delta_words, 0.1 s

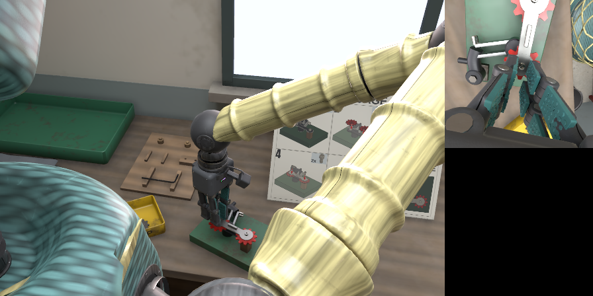R -25 800 770, 0 100 -1, -66 0 -75, 15. Camera 897, -1 62 78, 100 1 0

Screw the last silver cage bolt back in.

R left 4 near 6 ccw 26
